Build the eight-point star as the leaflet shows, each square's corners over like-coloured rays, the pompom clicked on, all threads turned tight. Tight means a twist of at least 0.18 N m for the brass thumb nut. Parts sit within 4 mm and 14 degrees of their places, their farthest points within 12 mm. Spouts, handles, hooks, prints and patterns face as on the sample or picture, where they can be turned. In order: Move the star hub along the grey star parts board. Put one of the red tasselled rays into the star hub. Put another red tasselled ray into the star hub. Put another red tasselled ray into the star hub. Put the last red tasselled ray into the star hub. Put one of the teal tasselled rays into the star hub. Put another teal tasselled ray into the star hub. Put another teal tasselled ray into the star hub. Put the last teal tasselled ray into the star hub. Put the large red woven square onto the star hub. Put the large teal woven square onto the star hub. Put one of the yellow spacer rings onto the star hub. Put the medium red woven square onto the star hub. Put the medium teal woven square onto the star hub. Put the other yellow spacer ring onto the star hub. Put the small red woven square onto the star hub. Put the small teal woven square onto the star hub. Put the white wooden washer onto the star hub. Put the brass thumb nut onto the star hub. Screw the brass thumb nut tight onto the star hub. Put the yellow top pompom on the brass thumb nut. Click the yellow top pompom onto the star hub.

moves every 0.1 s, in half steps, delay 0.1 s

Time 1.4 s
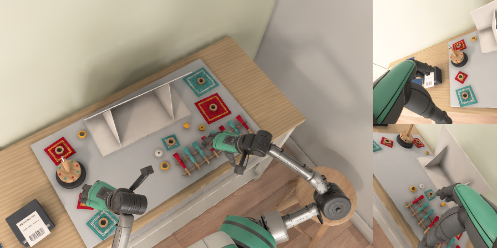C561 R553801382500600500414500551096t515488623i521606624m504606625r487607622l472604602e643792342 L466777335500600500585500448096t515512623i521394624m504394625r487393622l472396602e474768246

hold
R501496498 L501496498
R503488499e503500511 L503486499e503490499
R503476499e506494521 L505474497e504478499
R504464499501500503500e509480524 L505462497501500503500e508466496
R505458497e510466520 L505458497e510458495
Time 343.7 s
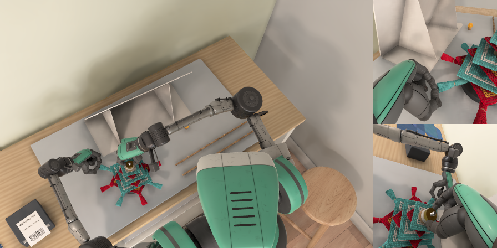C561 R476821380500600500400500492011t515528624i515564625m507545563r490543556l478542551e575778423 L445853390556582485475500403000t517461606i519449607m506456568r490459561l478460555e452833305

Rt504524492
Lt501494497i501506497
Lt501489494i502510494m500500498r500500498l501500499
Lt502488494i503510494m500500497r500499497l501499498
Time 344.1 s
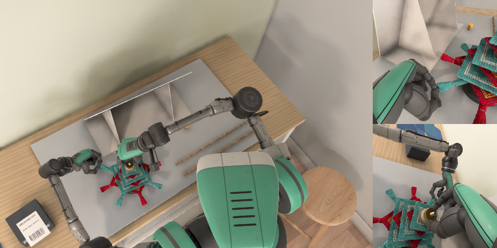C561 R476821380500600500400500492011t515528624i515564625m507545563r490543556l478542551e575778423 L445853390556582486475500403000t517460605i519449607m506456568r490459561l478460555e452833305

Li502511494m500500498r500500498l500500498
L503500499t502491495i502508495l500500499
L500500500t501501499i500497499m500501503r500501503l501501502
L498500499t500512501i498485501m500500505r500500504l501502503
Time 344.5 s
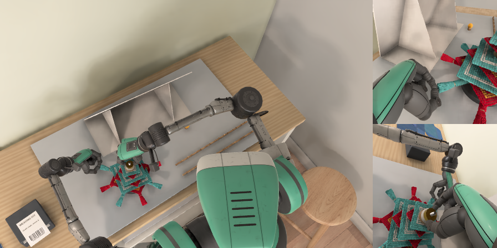C561 R476821380500600500400500492011t515528624i515564625m507545563r490543556l478542551e575778423 L445853390556582485475500403000t517460606i519450607m507456566r490459558l478459553e452833305

L498500499t500514502i498482501m500500504r500501504l500501505
Lt499513502
L499500502t499506500m500500504r500500502l500500503
Lr500500502
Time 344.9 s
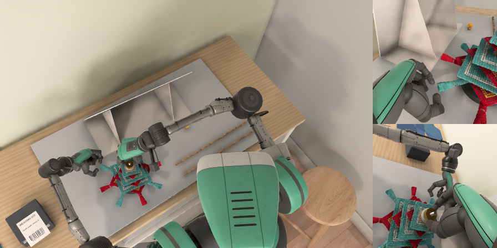C561 R476821380500600500400500492011t515528624i515564625m507545563r490543556l478542551e575778423 L445853390556582485474500403013t517473607i518433607m507457570r490460563l479461558e452833305

L499498502
L501498503r500500502
L501498503
L506498502
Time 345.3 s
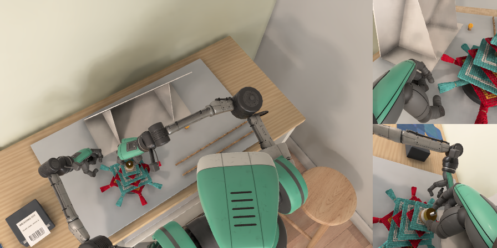C561 R476821380500600500400500492011t515528624i515564625m507545563r490543556l478542551e575778423 L445853391556582485474500403016t517475606i517431607m507457574r491460565l479461559e452832306

L509498499
L514500496
L514500494
L514500494t501495500i500505500
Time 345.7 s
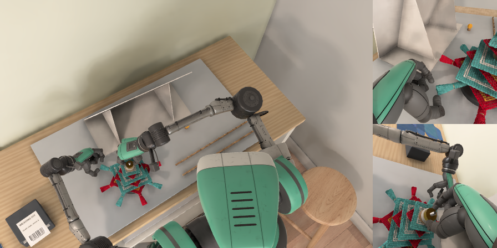C561 R476821380500600500400500492011t515528624i515564625m507545563r490543556l478542551e575778423 L447853391556582485474500403016t517475606i517431607m507457574r491460566l479461559e452833305

L513500493
L508500496i500505500
Li500505500
Lt500499500i501505500
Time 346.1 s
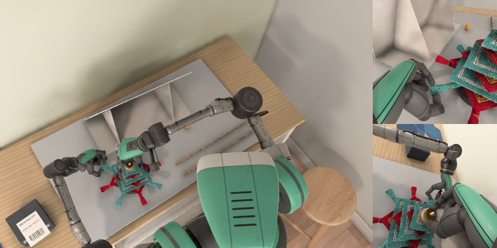C561 R476821380500600500400500492011t515528624i515564625m507545563r490543556l478542551e575778423 L449853390555582485474500403009t518470606i518436608m507457574r491460566l479461559e453834303

Lt500498500i501505500
Lt500500499i500501499
L501500498t500498498i500502498m500500498r499500498l500500499
Lt501495497i501504497m500500497r500500497l501500497
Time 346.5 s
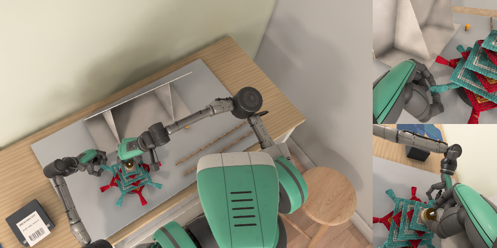C561 R476821380500600500400500492011t515528624i515564625m507545563r490543556l478542551e575778423 L449853390556582485474500403007t517470607i518440608m507457574r491460566l479461559e453834303

Li501505498m500500497r500500497
Lt500494498i501507498m500500497r500500497l501499497
R501500498500510500500 Lt500498499i501505498m500500497r500500497l501500497
R501498498500526500500 Lm500500497r500500497l500500498
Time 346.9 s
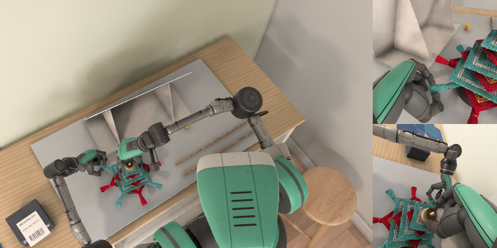C561 R476821380500600500400500492011t515528624i515564625m507545563r490543556l478542551e575778423 L449853390556582485474500403005t518468606i518439608m507456570r490460563l479461556e453834303

R501498498500538500500 Lm500500497r500500497l500500498
R501498498500542500500 Lm500500497l500499498
R501498498500542500500t507524492i502483494
R501498498500542500500e486468479 Li500505498m500499498r499499498l500499499
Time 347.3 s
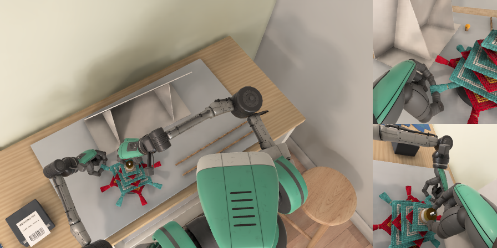C561 R476821380501600500401501514010t512529624i516564625m507545563r490543556l478542551e574774421 L449853390556582485474500403005t518468606i519439608m507456566r491460559l479460553e453834303

R501498498500542500500
R499496496502544501500t511523492
R499496496502538501500
R499496497501526503500 Lm500500499r500498499l500499499
